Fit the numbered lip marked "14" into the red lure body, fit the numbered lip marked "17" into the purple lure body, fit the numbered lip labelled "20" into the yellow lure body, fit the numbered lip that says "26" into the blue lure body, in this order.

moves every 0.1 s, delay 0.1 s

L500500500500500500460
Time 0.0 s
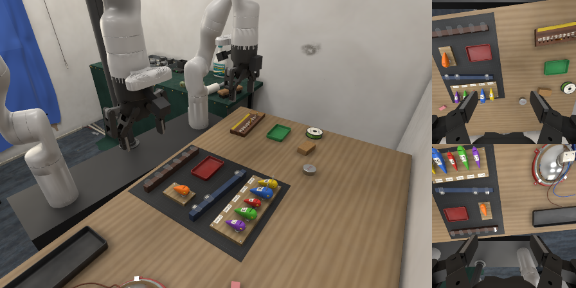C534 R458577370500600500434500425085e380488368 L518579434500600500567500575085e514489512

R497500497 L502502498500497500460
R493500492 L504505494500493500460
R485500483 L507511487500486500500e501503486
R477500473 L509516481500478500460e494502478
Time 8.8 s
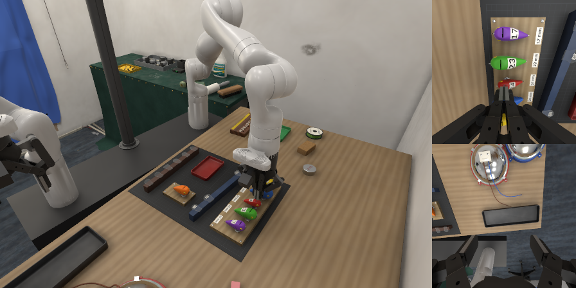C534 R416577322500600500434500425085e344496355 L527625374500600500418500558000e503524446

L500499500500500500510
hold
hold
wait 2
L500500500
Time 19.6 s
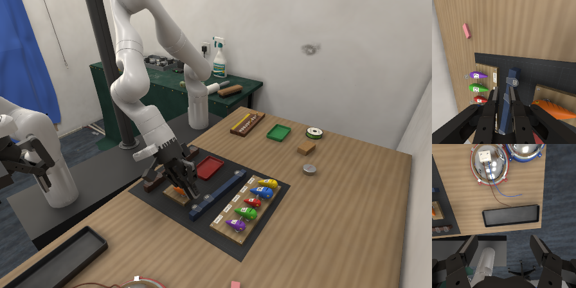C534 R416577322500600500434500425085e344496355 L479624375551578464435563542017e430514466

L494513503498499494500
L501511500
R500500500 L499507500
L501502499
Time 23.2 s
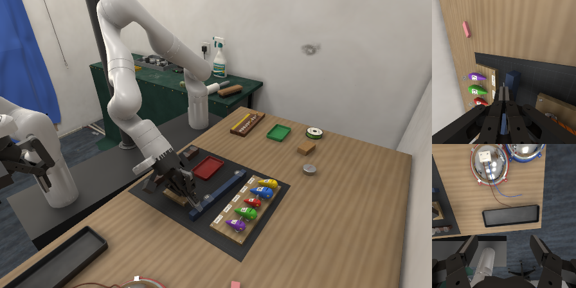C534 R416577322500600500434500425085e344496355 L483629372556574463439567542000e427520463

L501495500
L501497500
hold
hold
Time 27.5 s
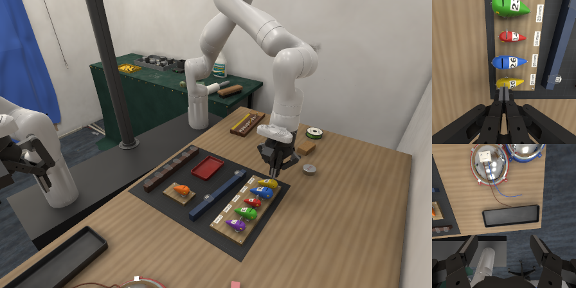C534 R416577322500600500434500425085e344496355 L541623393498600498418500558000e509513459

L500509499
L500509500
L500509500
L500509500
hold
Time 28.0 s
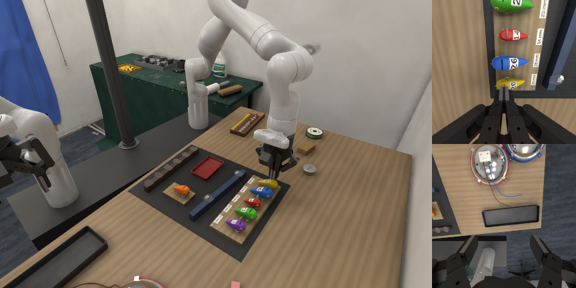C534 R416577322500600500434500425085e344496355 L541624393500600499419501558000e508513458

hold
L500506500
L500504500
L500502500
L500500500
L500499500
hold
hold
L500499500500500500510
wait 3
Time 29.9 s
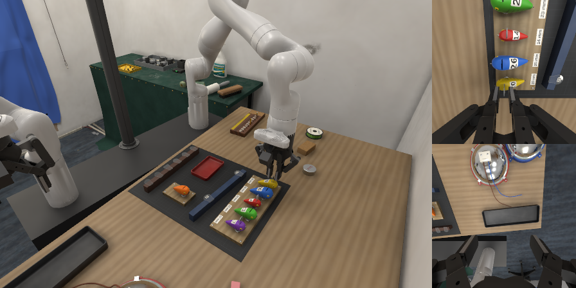C534 R416577322500600500434500425085e344496355 L541624393500600499419500558016e509513458

Le510501504
L500498500
L501492500
L495486499499500499500
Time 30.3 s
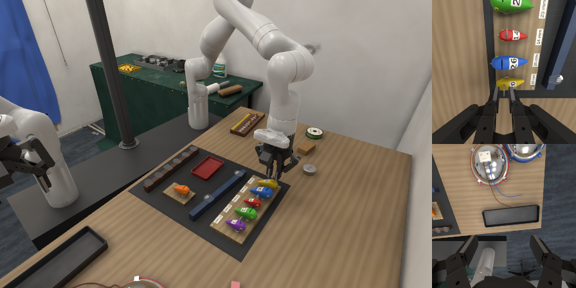C534 R416577322500600500434500425085e344496355 L541623393500600500419500558016e511513460

L483484498496501495500
L470489498493502491500e472473520
L464496497491503489500e471473522
L464503497490503488500e471478519
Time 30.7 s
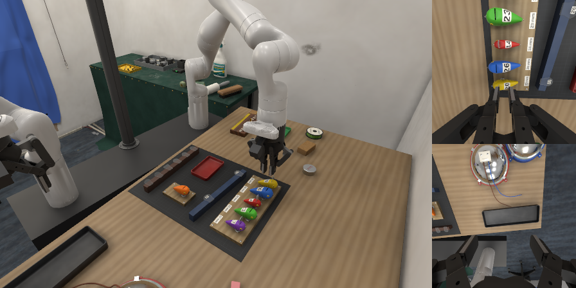C534 R416577322500600500434500425085e344496355 L534618392507600494420509559016e505506465

L463506496491503488500
L464505497491503489500
L466504497491502489500
L468504498492502489500
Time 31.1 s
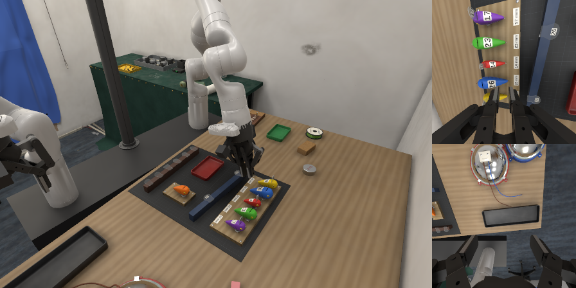C534 R416577322500600500434500425085e344496355 L518620391524594478426533559016e486498471

L469504497492502490500
L473504498493502491500
L472503498493502491500
L472503498493502491500
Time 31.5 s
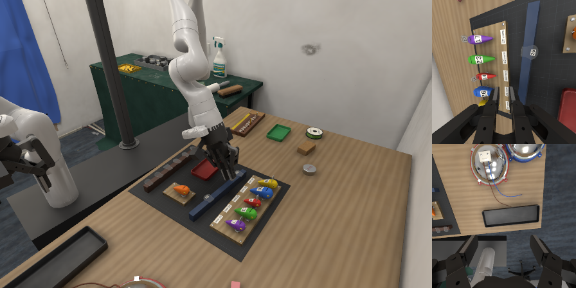C534 R416577322500600500434500425085e344496355 L505622389536587467433549556016e467497472

L473504498493502491500
L475505498493502491500
L473504498493502491500
L477507497494502491500
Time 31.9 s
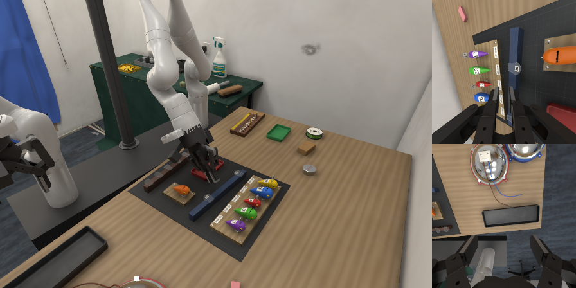C534 R416577322500600500434500425085e344496355 L493623389545578457442562553016e444502474

L482512495495501492500
L490513495496500495500
L495510496
L501506498
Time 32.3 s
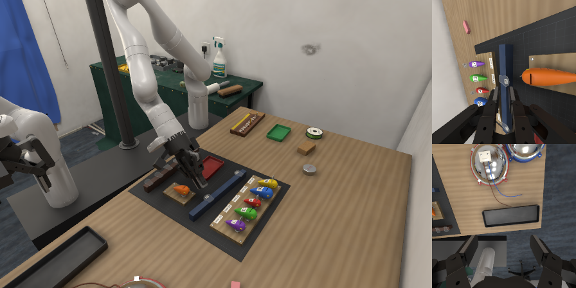C534 R416577322500600500434500425085e344496355 L486628387551571451448570549016e427511473

L502504499500501499500
hold
hold
hold
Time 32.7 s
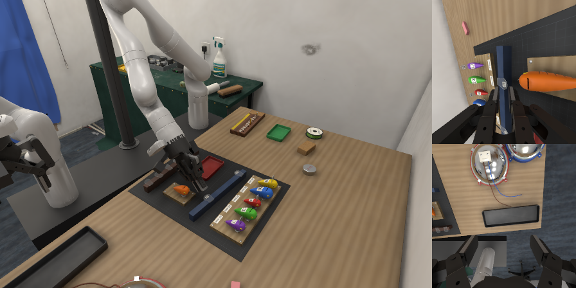C534 R416577322500600500434500425085e344496355 L487629387551571451449571549016e426513472

L500501499
L502504498
L504507496
L506508495
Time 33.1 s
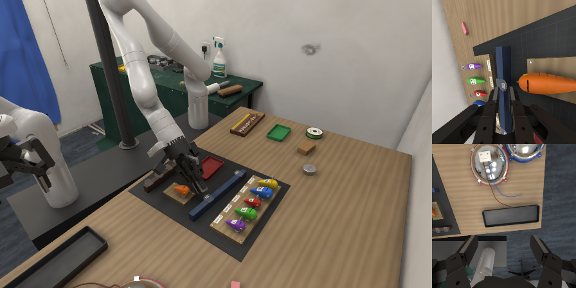C534 R416577322500600500434500425085e344496355 L487631386551571451449571549016e425514471

L506507495
L505506496
L503504496
L502503498
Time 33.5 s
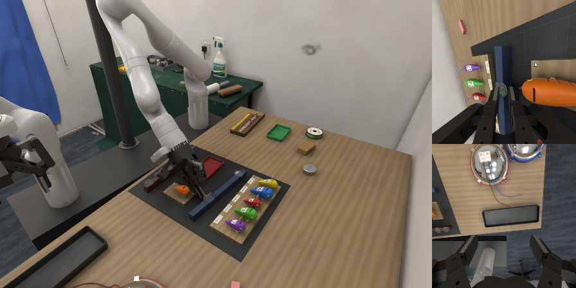C534 R416577322500600500434500425085e344496355 L489634384551571451449571549016e424517468

L501502499
hold
hold
L500500500500500500484
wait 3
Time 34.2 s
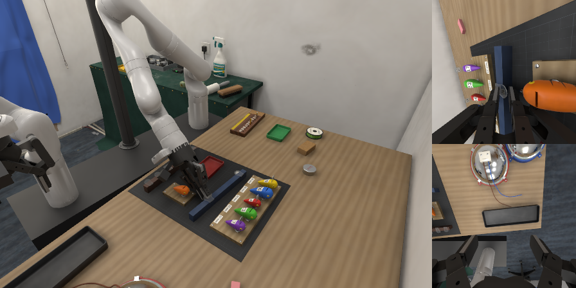C534 R416577322500600500434500425085e344496355 L490634383551571451449571549016e424518467

hold
hold
hold
hold
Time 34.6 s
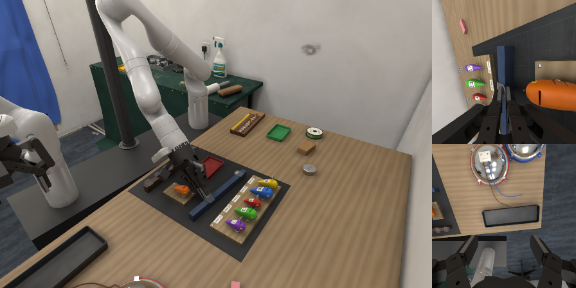C534 R416577322500600500434500425085e344496355 L490633383551570451449571548004e424517468

hold
L499505501501500501500
hold
hold
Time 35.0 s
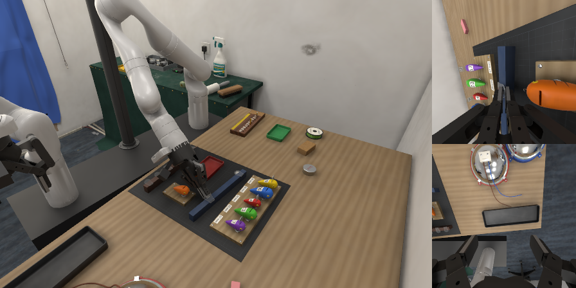C534 R416577322500600500434500425085e344496355 L490633383552570450449572548004e423518468

L499502501
L500498500
L501495499
L502493498
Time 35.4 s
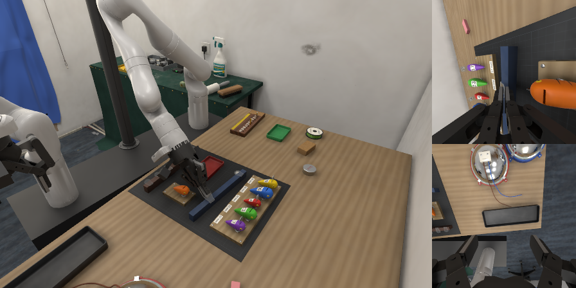C534 R416577322500600500434500425085e344496355 L491631383552570451449571548001e426516468

L501491499
L501489499
L501491500
L500495500
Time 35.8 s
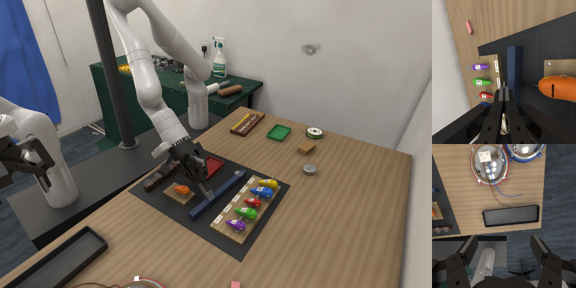C534 R416577322500600500434500425085e344496355 L491627382551571451449571549000e431511469

L500497500
L500498499
hold
hold
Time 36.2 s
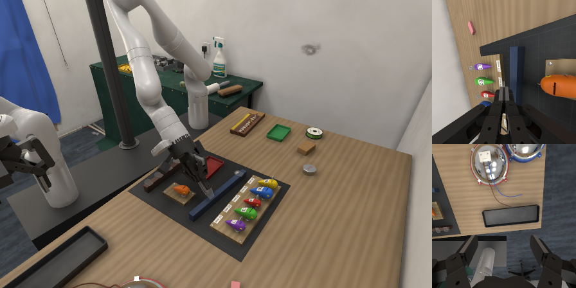C534 R416577322500600500434500425085e344496355 L491626382551571451449571549000e432510470

L500499500
hold
L500500500
hold
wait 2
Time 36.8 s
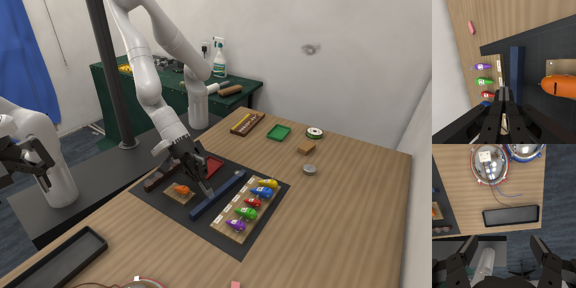C534 R416577322500600500434500425085e344496355 L491626382551571451449571549000e432510470

L505496500501500503500
L510492501503499506500
L514488501504499509500
L514486501505500510500
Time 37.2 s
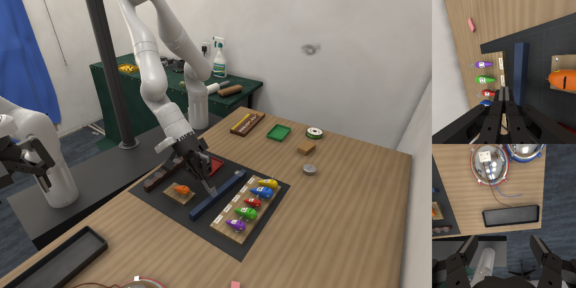C534 R416577322500600500434500425085e344496355 L495623382546576454443565551000e446504470

L516485500505499510500
L517486501505499511500
L518488501505499511500
L520490501505499511500
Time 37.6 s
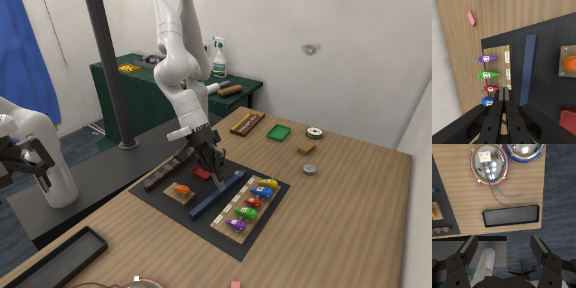C534 R416577322500600500434500425085e344496356 L502617383535585460434553554000e470497473

L519492501505500511500
L521492501505500512500
L525495501505499513500
L530500501506499513500
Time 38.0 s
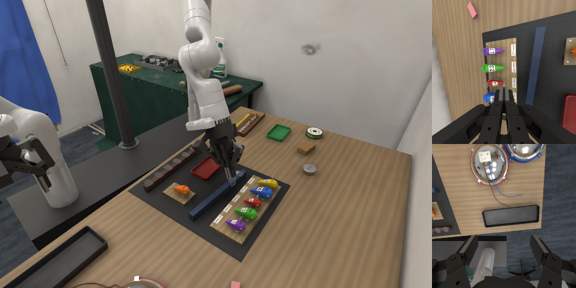C534 R416577322500600500434500425085e344496356 L511614383521592467426537557000e489496474

L532502502506499513500
L534501501506499515500
L537502502507499516500
L537503502507499516500
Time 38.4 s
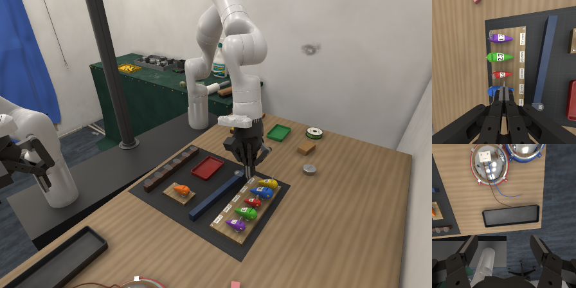C534 R416577322500600500434500425085e344496356 L526614384502597476420516558000e510503472

L530507502506499514500
L522511501505499510500
L511512501
L504509500
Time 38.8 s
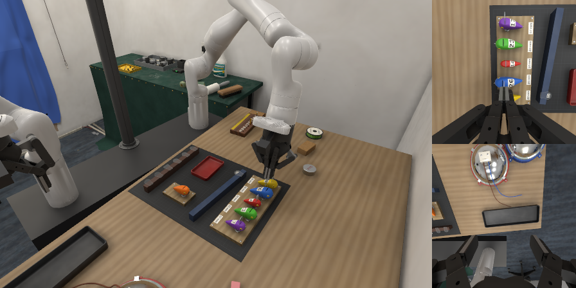C534 R416577322500600500434500425085e344496355 L536617384487598483418500558000e523512468

L500506500
hold
L500502500
hold
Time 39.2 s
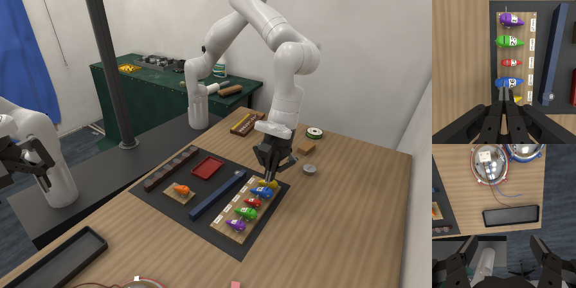C534 R416577322500600500434500425085e344496355 L536619384488598483418500558000e523512468

hold
L501502499
L501504499
L500506500
L500506500
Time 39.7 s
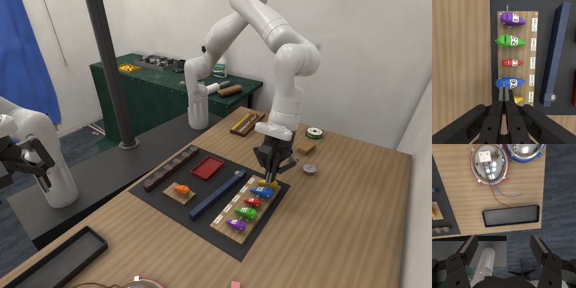C534 R416577322500600500434500425085e344496355 L536620384488598483418500558000e523513467

L501504501501500500500
L501502501502500499500
L500502499506500496500
L498504497510500493500
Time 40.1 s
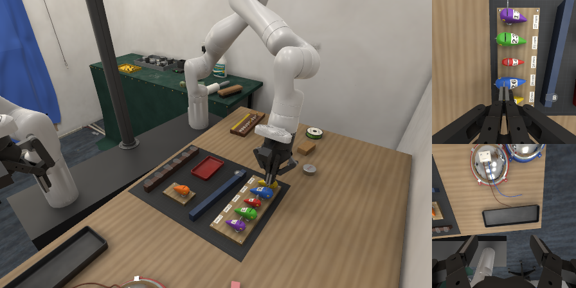C534 R416577322500600500434500425085e344496355 L536621384490599487418500558000e522514464

L498505497511500492500
L498506497509500493500
L499508498505500496500
L500509500
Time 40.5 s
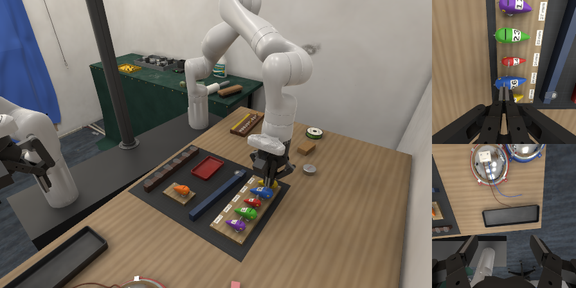C534 R416577322500600500434500425085e344496355 L535622383500600500418500558000e515520455

L500508500
L500509500
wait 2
L500507500
L500505500
L500502500
L500500500
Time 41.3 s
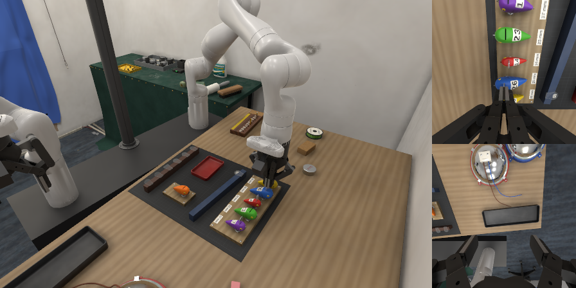C534 R416577322500600500434500425085e344496355 L535622383500600500418500558000e515519455

hold
hold
L500500500500500500514
hold
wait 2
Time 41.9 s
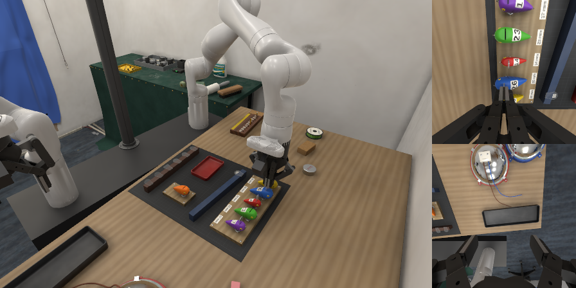C534 R416577322500600500434500425085e344496355 L535622383499600500418500558013e515519455

hold
hold
L500497500
L500492500
L500482500
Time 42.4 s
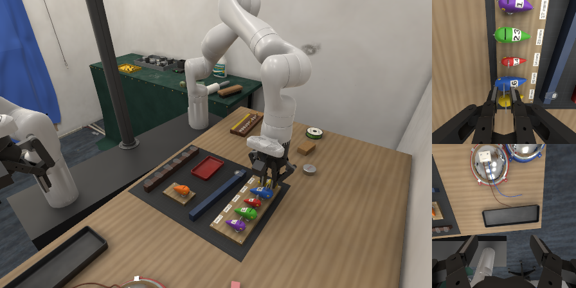C534 R416577322500600500434500425085e344496355 L535622383499600500418500558020e515519456

L500471501
L501464505500500500540
L502460512500500500540
L503460516501500500540
